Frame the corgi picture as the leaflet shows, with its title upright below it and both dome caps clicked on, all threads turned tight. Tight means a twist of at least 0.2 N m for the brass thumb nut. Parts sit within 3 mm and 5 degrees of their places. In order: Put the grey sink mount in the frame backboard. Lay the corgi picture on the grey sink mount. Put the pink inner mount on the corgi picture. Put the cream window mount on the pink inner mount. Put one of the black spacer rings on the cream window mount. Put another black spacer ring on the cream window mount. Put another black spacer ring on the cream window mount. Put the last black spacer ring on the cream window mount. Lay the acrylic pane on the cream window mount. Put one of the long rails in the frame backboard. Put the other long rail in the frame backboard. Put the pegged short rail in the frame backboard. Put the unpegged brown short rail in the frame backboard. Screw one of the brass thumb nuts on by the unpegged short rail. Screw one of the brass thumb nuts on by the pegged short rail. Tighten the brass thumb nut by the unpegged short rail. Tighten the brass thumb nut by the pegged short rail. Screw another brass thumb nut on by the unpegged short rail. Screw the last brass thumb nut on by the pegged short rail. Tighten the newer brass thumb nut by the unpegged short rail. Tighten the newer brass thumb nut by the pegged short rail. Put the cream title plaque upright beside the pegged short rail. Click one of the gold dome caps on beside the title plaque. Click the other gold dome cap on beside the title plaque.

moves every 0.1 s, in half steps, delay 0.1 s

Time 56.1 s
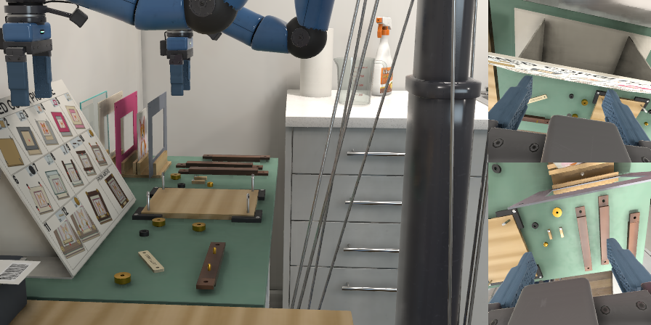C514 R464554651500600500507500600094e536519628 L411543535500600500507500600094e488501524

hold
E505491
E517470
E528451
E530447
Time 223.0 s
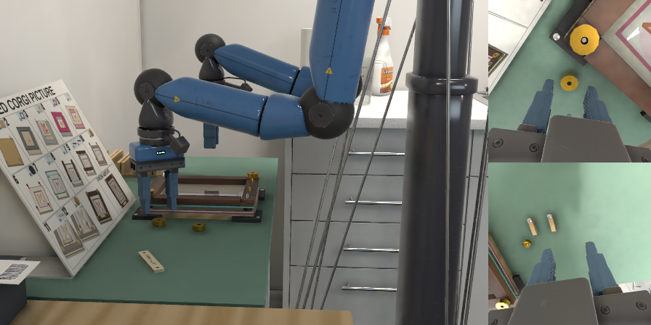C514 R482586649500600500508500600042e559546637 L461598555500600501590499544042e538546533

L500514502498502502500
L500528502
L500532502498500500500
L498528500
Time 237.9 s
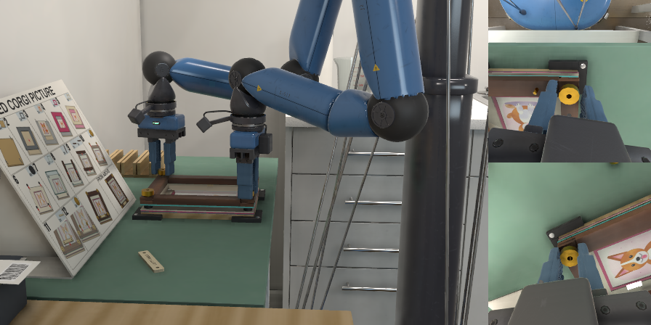C514 R457594610500600500591500459023e533544632 L504594567500600501484501401033e565544515

R500500500500594500510 L500498500500396500500
R500500500500558500500 L500500500500394500500
R500500500500512500500 L500500500498394500500
R500500500500458500500 L500500500498396500500
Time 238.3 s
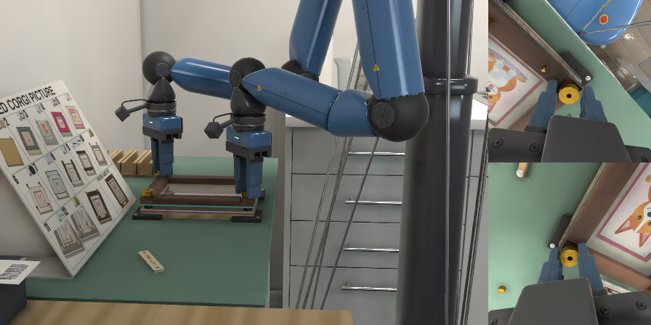C514 R457594610500600500557500418030e533544632 L504594567500600500560500420033e565543515

R500500500500414500500 L500498502500396500500
R500500500500398500500 L500498500500396500500
R500500500500396500500 L500500500500394500500
R500500500500396500500 L500500500500394502500
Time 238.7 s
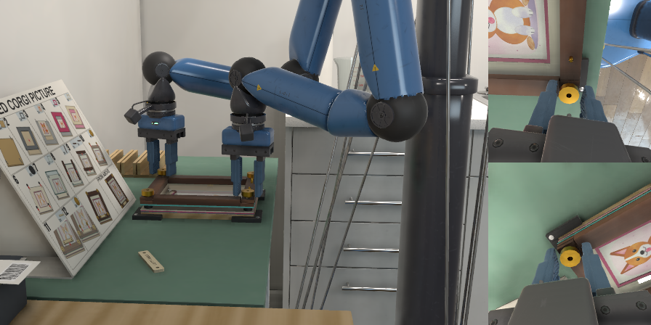C514 R457594610500600500594500467033e533544632 L504594567500600500599500488033e564544515

R500498500500394500500 L500500500500396500500
R500498500500394500500 L500500500500396500500
R500500500500396500500 L500500500500396500500
R500500500500396500500 L502498500500396500500
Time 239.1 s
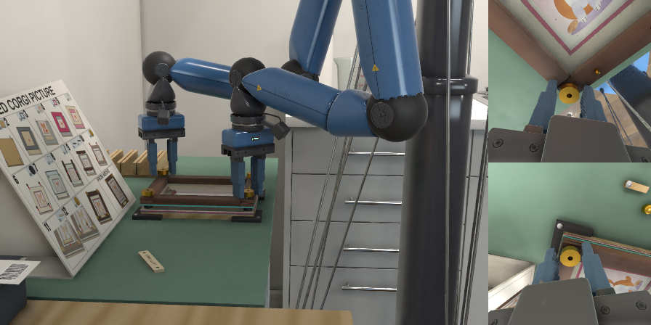C514 R457594610500600500589500545033e533544632 L504594567500600500577500563033e564544515

R500500500500396500500 L502498500500394500500
R500500500500394500500 L500500500500394500500
R502500500500396500500 L500500500500396500500
R500500500500396498500 L500500500500396500500
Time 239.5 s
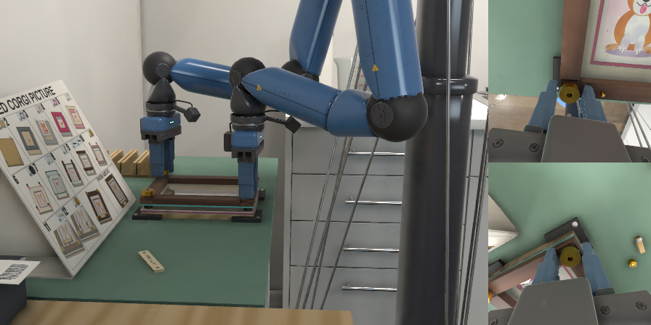C514 R457594610500600500529500596033e533544632 L504594567500600500507500600033e564544515

R500500500500394498500 L500498500500396502500
R500498500500394500500 L500498500500396502500
R500498500500396500500 L500500500500396500500
R500500500500396500500 L500500500500394500500
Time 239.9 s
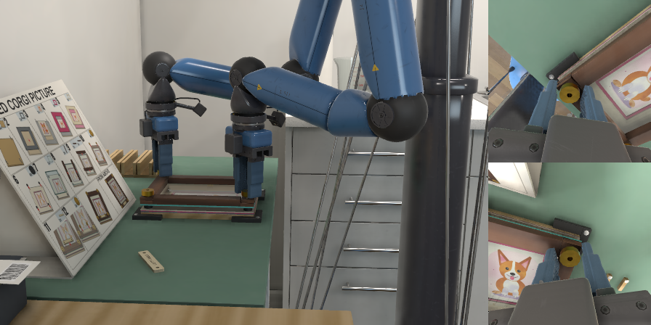C514 R457594610500600500451500587033e533544632 L504594567500600500434500575033e564544515

R500500500500396500500 L500500502500394500500
R500500500500396500500 L500500502500396500500
R500500500500396500500 L500498500500396500500
R500500500500396500500 L500498500500396502500
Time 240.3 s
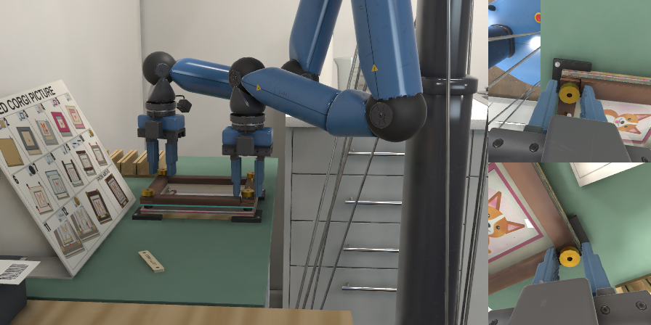C514 R456594610500600500403500525033e533544632 L504594567501600500400501503033e564544515

R502500500500394500500 L502500500500402502480
R502498500500394500500 L502500500500440500500
R500498500500396500500 L500500500500478500500
R500500500500396500500
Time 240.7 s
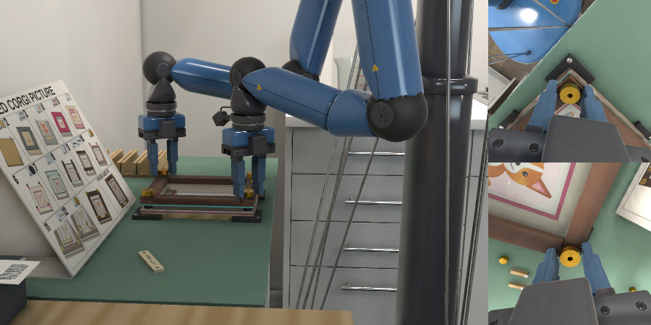C514 R457594610500600500415500447033e533544632 L505594567500600500414500449033e564544515

R500500500500394500500
R500500500500396500500
R500500500500404500480
R500500500500440500500
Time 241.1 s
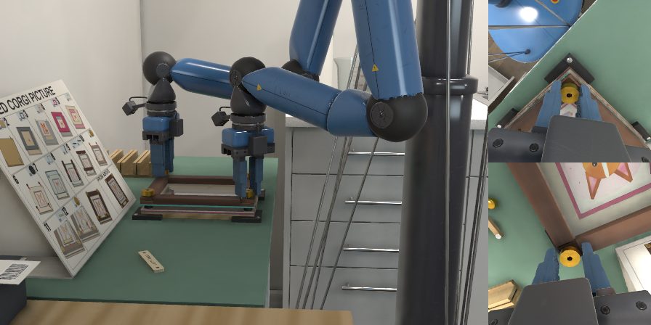C514 R457594610500600500478500402033e533544632 L504594567500600500414500448023e564544515

R500498500500478500500
hold
R500500500
hold
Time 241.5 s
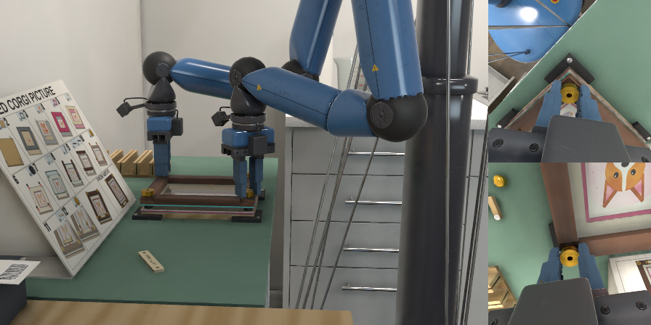C514 R457594610500600500496500400024e533544632 L504594567500600500414500448023e564544515

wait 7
R500500500498544500500 L500502500500544500500
R500500500498590500500 L500502500500590500500
R500500500500604500500 L500502500500606500500
R500500500500604500500 L500502500500606498500
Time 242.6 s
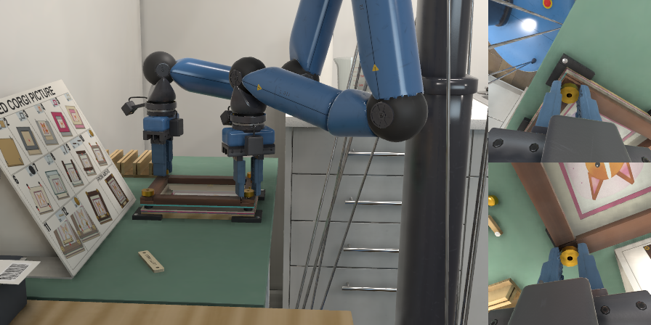C514 R457594610500600500463500407023e533544632 L504594567500600500402500479023e564544515

R500500500500604500500 L500502500500606498500
R500500500500604500500 L500502500500606500500
R500500500500606500500 L500502500500606500500
R500500500500606500500 L500502500500606500500
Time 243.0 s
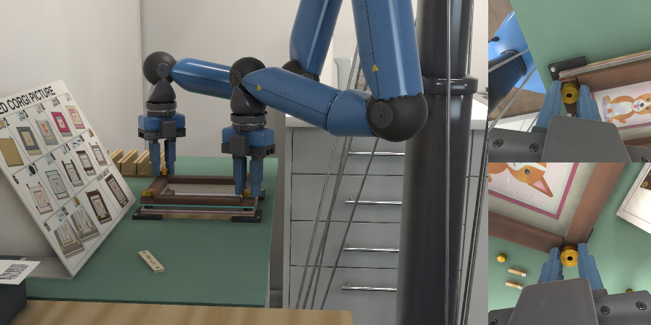C514 R457594610500600500408500462023e533544632 L504594567500600500417500556023e564544515

R500500500500606500500 L500502500500606500500
R500500500500604500500 L500502500500606500500
R500500500500604500500 L500502500500606500500
R500500500500606500500 L500502500500606498500
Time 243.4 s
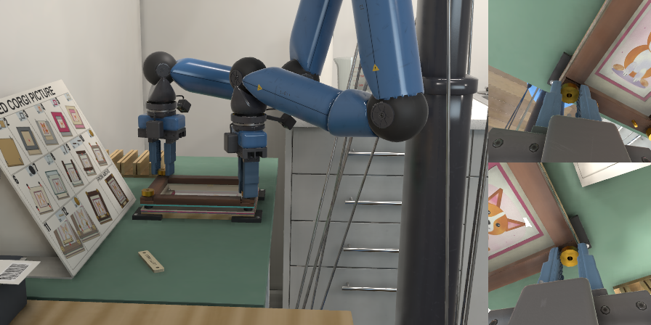C514 R457594610500600500408500540023e533544632 L504594567500600500484500599023e564544515

R500500500500606500500 L500502500500606500500
R500500500500604500500 L500502500500606500500
R500500500500604500500 L500502500500608500500
R500500500500606500500 L500502500500608500500
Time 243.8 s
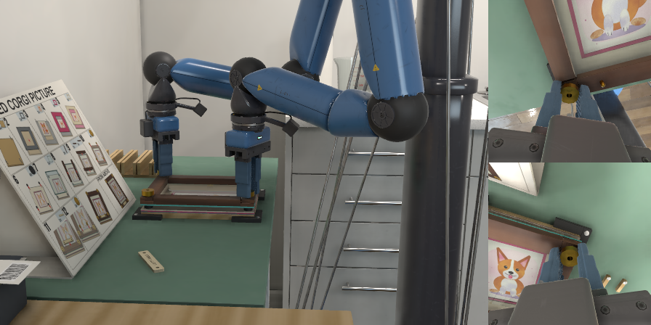C514 R457594610500600500466500594023e533544632 L504594567500600500560500580023e564544515

R500500500500606500500 L500502500498606500500
R500500500500606500500 L500502500500606500500
R500500500500604500500 L500502500500606500500
R500500500500604500500 L500502500500606500500
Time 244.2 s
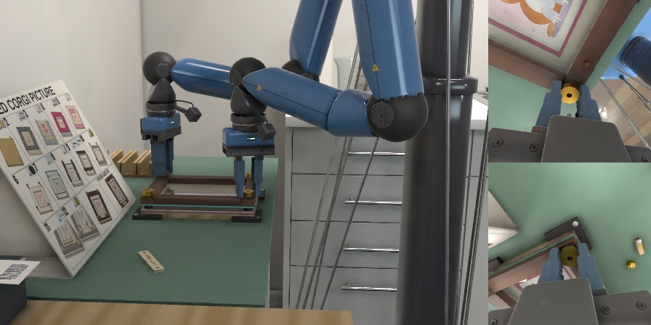C514 R457594610500600500545500589023e533544632 L504594567500600500599500511023e564544515

R500500500500606500500 L500502500500606500500
R500500500500606500500 L500502500500606500500
R500500500500604500500 L500502500500606500500
R500500500500604500500 L500502500500606500500
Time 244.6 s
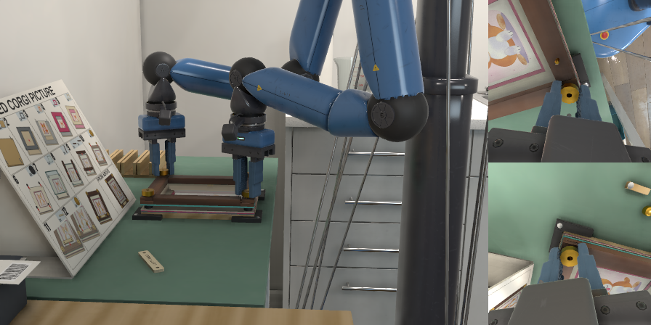C514 R457594610500600500596500530023e533544632 L504594567500600500577500436023e565544515

R500500500500606500500 L500502500500606500500
R500500500500606500500 L500502500500606500500
R500500500500604500500 L500502500500606500500
R500500500500598500510 L500502500500598500510
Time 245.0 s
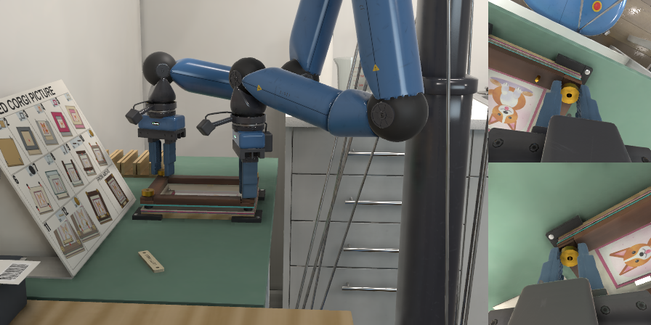C514 R457594610500600500587500451023e533544632 L504594567500600500507500400023e565544515

R500500500500560500500 L500502500500560500500
R500500500500512500500 L500502500500514500500
R500500500500458500500 L500502500500458500500
R500500500500414500500 L500502500500416500500
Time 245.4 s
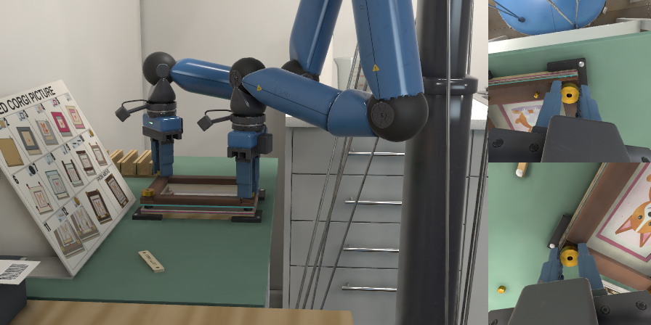C514 R457594610500600500558500419029e533544632 L504594567500600500463500407023e564544515

R500500500500398500500 L500502500500398500500
R500500500500396500500 L500502500500394500500
R500500500500394500500 L500502500500392500500
R500500500500394500500 L500500500500394500500
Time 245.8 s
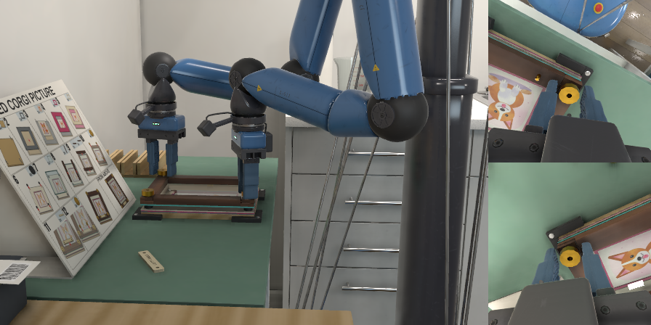C514 R457594610500600500597500477033e533544632 L504594567500600500532500405033e565544515

R500500500500396500500 L502500500500396500500
R500500500500396500500 L502500500500396500500
R500498500500396500500 L500498500500394500500
R500498500500396500500 L500498500500394500500
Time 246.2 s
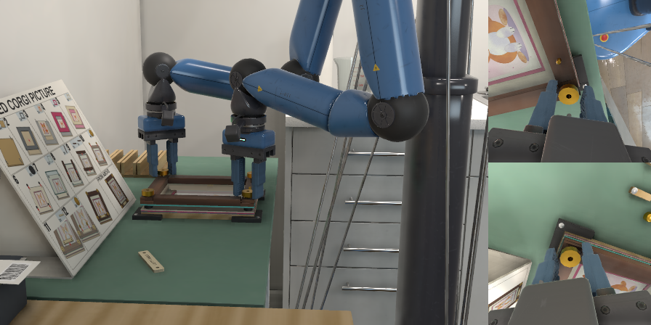C514 R457595610500600500584500554033e533544632 L505595567500600500591500458033e565543515

R500500500500394500500 L500500500500396500500
R500500500500394500500 L500500500500396500500
R500500500502396500500 L500500500500396500500
R500500500502396500500 L500500500500396500500
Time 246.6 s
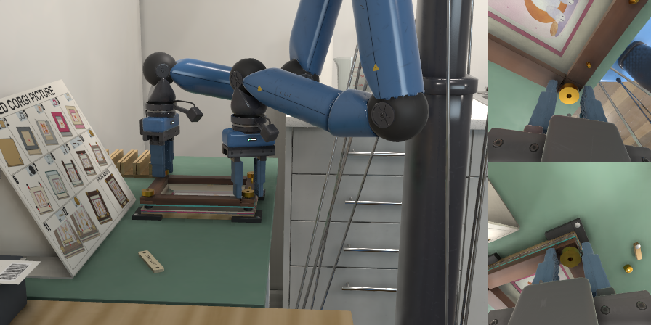C514 R456594610500600500519500598033e533544632 L504594567500600500593500537033e565543515

R500500500500396498500 L500500500500394500500
R500500502500396498500 L500500500500394500500
R500500500500394500500 L500500500500396500500
R500498500500394500500 L500498500500396500500
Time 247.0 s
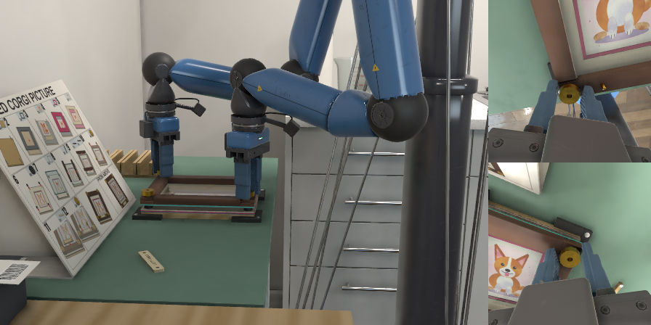C514 R456595610500600500442500582033e533544632 L504595567500600500537500593033e564544515

R500498500500396500500 L500498500500396500500
R500500500500396500500 L500500500500396500500
R502500500500396500500 L500500500500394500500
R502500500498396500500 L500500500500394500500
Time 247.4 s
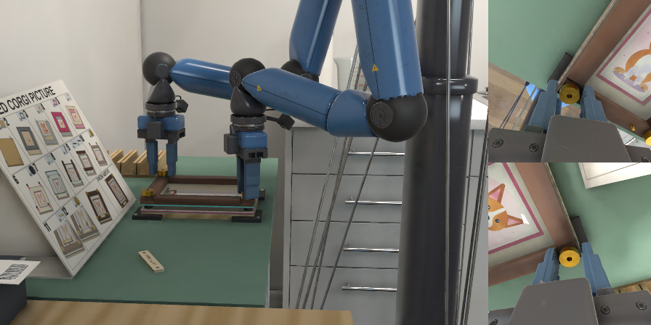C514 R456594610500600500401500515033e533544632 L504594567500600500459501591033e564544515

R500500500498396500500 L500500500500396502500
R500500500500394500500 L500500500500396502500
R500500500500394500500 L500498500500396500500
R500498500500396500500 L500498500500396500500
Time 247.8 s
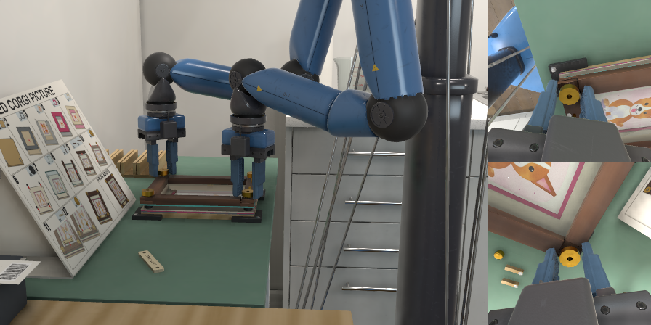C514 R457595610500600500421500439033e533544632 L504595567500600500406500534033e564544515

R500498500500396500500 L500500502500394500500
R500500500500402500480 L502500500500402500480
R500500500500440500500 L500500500500440502500
R500500500500478500500 L500500500500478502500
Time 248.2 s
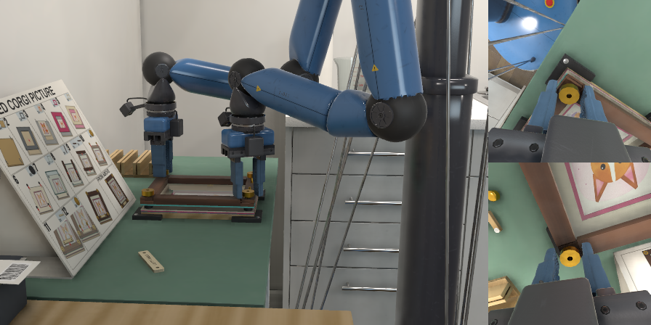C514 R457595610500600500487500401033e533544632 L504594567501600500410501457033e564544515

hold
hold
hold
hold
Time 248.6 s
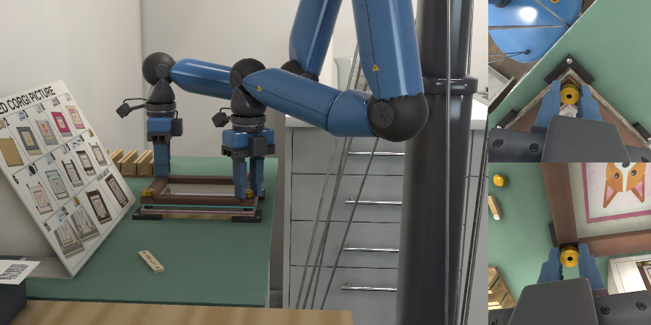C514 R457595610500600500497500400024e533544632 L504594567500600500414500449025e564544515

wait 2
R500500500500546500500 L500500500500546500500
R500500500500590500500 L500500500500590498500
R500500500500604502500 L500500500500604498500
R500500500500606502500 L500500500500606500500
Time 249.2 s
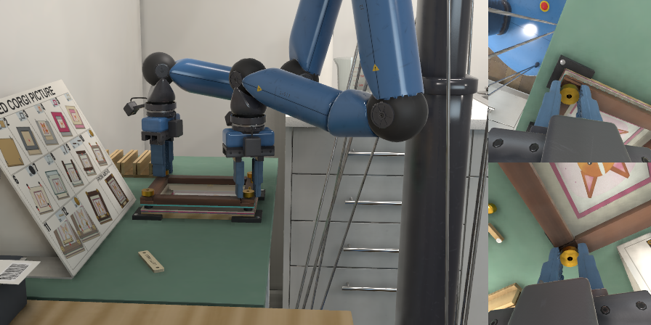C514 R457595610500600500455500411023e533544632 L504595567500600500400500490025e564544515

R500500500500604500500 L500500500500604500500
R500500500500604500500 L500500500500604498500
R500500500500606500500 L500500500500606498500
R500500500500606500500 L500500500500606500500
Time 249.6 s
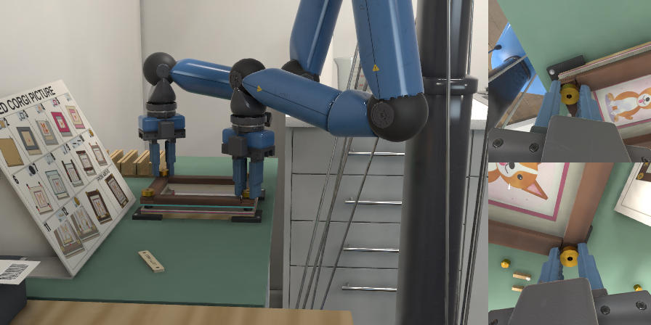C514 R457595610500600500404500471023e533544632 L504595567500600500424500565025e564544515

R500500500500604500500 L500500500500604500500
R500500500500604500500 L500500500500604500500
R500500500500606500500 L502500500498606500500
R500500500500606500500 L502500500498606500500
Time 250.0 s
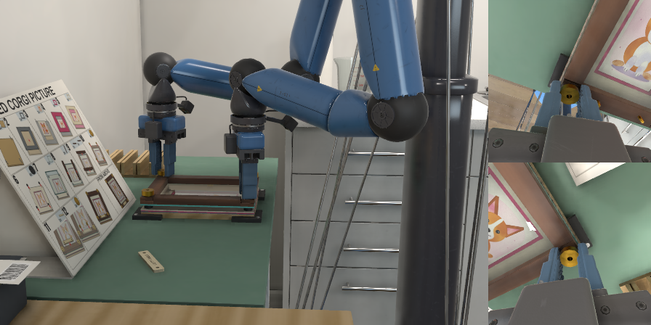C514 R457595610500600500413500549023e533544632 L504595567500600500495500600025e565544515

R500500500500604500500 L500500500500604498500
R500500500500606500500 L500500500498604498500
R500500500500606500500 L500500500498606500500
R500500500500604500500 L500500500500606500500
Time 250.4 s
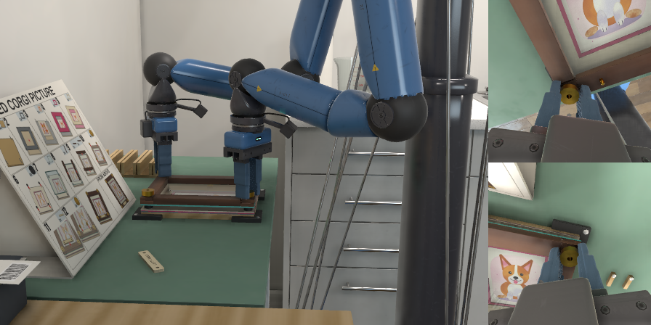C514 R457595610500600500476500597023e533544632 L504595567500600500568500573025e564544515

R500500500500606500500 L500500500500606500500
R500500500500606500500 L500500500500604500500
R500500500500604500500 L500500500500604500500
R500500500500604500500 L500500500500606500500
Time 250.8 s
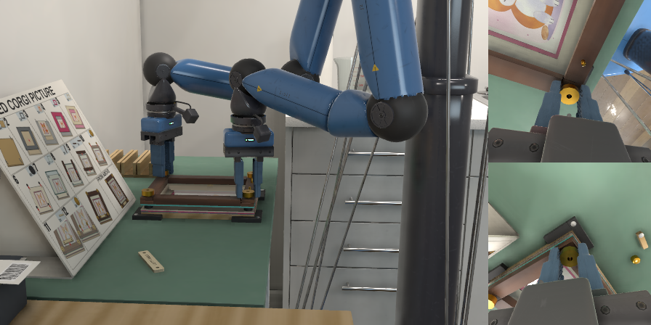C514 R457595610500600500554500584023e533544632 L504595567500600500600500501025e564544515

R500500500500606500500 L500500500500606500500
R500500500500606500500 L500500500500604500500
R500500500500606500500 L500500500500604500500
R500500500500604500500 L500500500500606500500
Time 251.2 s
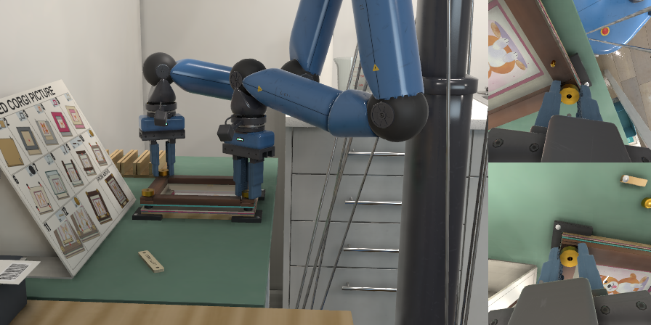C514 R457595610500600500598500519023e533544632 L504595567500600500570500428025e564544515

R500500500500604500500 L500500500500606500500
R500500500500606500500 L500500500500604500500
R500500500500606500500 L500500500500604498500
R500500500500598500510 L500500500500598498510
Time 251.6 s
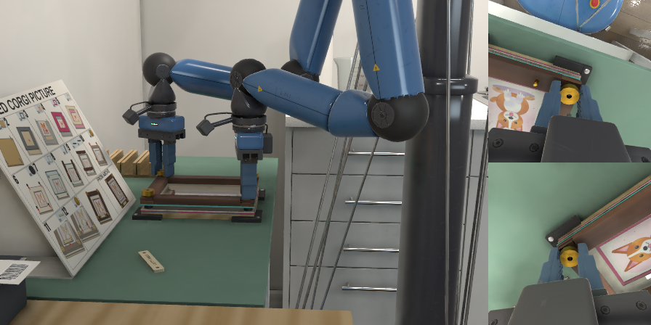C514 R457595610500600500582500442023e533544632 L504595567500600500497500400025e565543515

R500500500500560500500 L500500500500560500508
R500500500500512500500 L500500500500512500500
R500500500500458500500 L500500500500458500500
R500500500500416500500 L500500500500416500500
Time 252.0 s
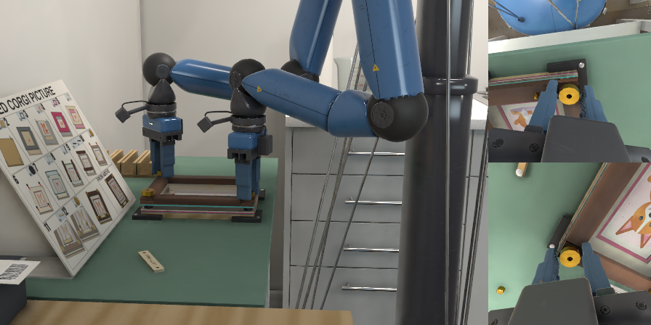C514 R457595610500600500561500421033e533544632 L504595567500600500467500406033e564544515

R500500500500398500500 L500500500500398500500
R500500500500394500500 L500500500500394500500
R500498500500394500500 L500500500500396500500
R500498500500396498500 L500500500500396500500
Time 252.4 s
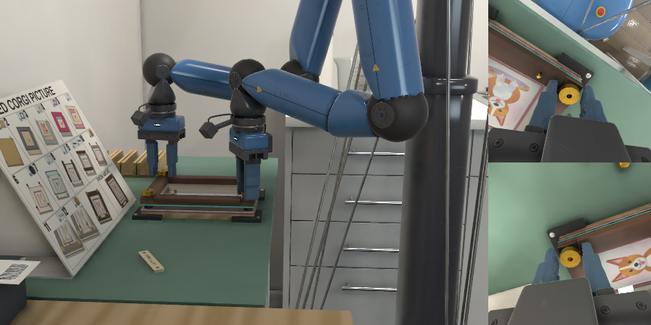C514 R457595610500600500599500486033e533544632 L504595567500600501542500409033e565544515

R500500500500396498500 L500498500500394500500
R500500500500394500500 L500498500498394500500
R500500500500394500500 L502500500498396500500
R500500500500396500500 L500500500500396500500
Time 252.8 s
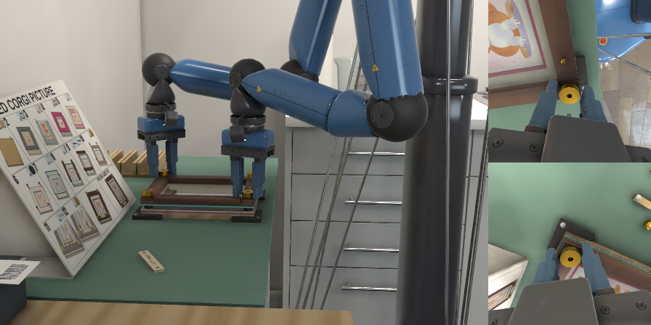C514 R457595610500600500578500562033e533544632 L504595567500600500595500468033e564544515

R500498500500396500500 L500500500500396500500
R500498500500396500500 L500500500500396500500
R500500500500396500500 L500500500500396502500
R500500500500394500500 L500500500500394502500
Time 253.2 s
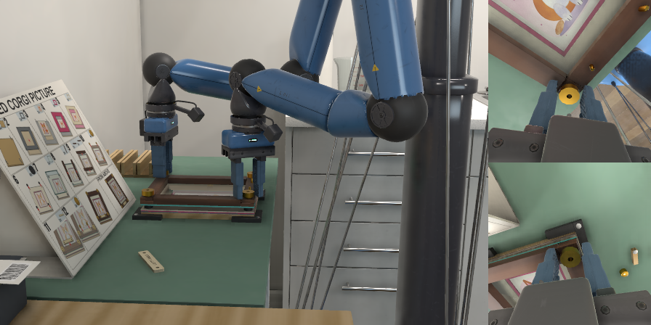C514 R456595610500600501510500600033e533544632 L504595567500600500589500546033e564544515

R502500500500394500500 L500498500500394500500
R502500500500396498500 L500498500500396500500
R500500500500396498500 L500500500500396500500
R498500500500396500500 L500500500500396500500
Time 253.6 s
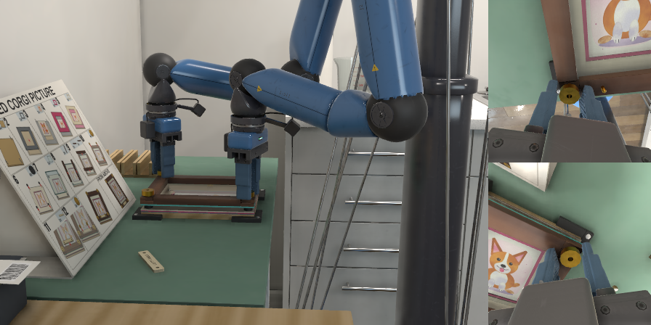C514 R457595610500600500435500576033e533544632 L504595567500600499528501596033e564544515

R500500500500396500500 L500500500500394500500
R502498500500396500500 L500500500500394500500
R500498500500394500500 L500500500500396502500
R500500500500394500500 L502500500500396502500
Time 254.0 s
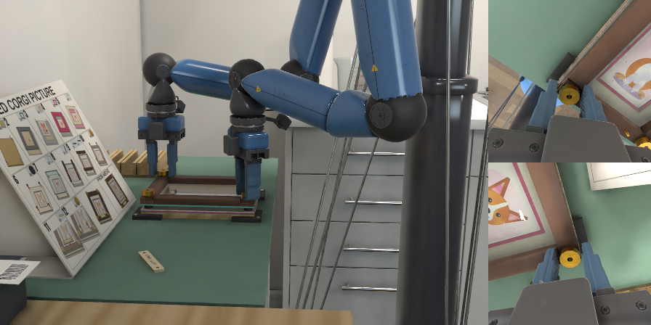C514 R457595610500600500400500506033e533544632 L504595567500600499450501587033e564544515

R500500500500396500500 L502498500502396500500
R500500500500396500500 L500498500502394500500
R500500500500394500500 L500500500500394500500
R500500500500394500500 L500500500500396500500
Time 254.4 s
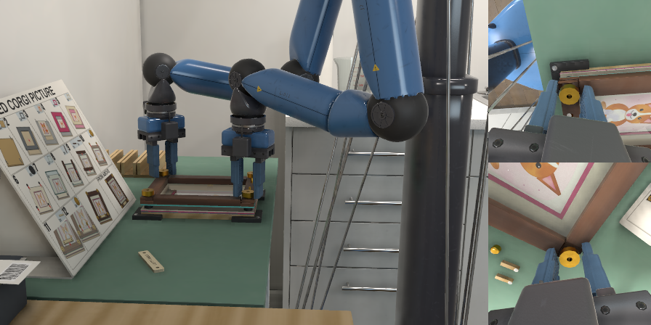C514 R457595610500600500427500432033e533544632 L504595567500600500403500524033e565544515

R500498500500396500500 L500500500500396500500
R500498500500404500480 L500500500500402500480
R500500500498440500500 L500500500500440500500
R500500500500478500500 L500500500500480500500
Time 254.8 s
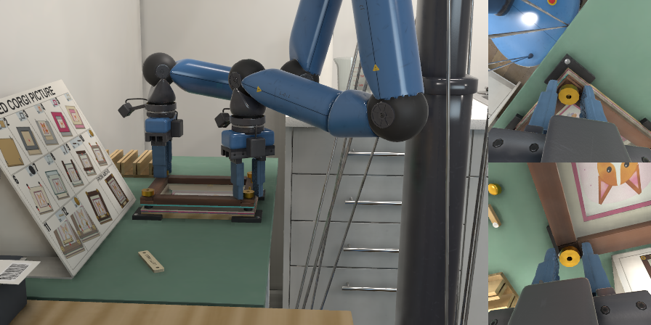C514 R456595610500600500491500400033e533544632 L504595567500600500412501453033e565544515

hold
hold
hold
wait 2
R502500500500544500500 L500498500500544500500
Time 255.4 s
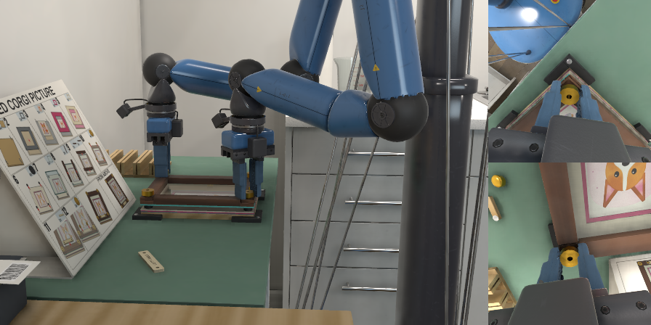C514 R456595610500600500496500400024e533544632 L504595567500600500414501449024e565544515

R502500500500590500500 L500498500500588500500
R502500500500604500500 L500500500500604500500
R500500500500604500500 L500500500500604500500
R500500500500604500500 L500500500500604500500
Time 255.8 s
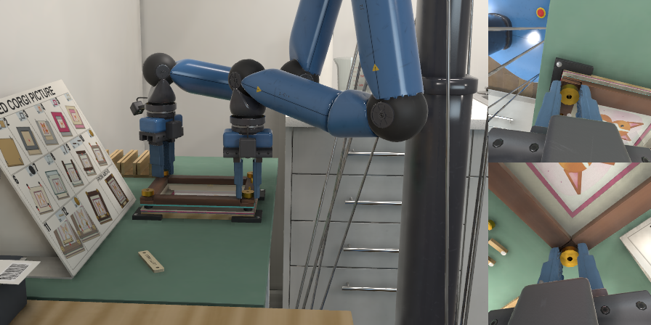C514 R456595610500600500437500422023e533544632 L504595567500600500401500511024e564544515

R500500500500604500500 L500500500500604500500
R500500500500606500500 L502500500500606500500
R500500498500606500500 L502500500500606500500
R500500498500604500500 L502500500500604500500
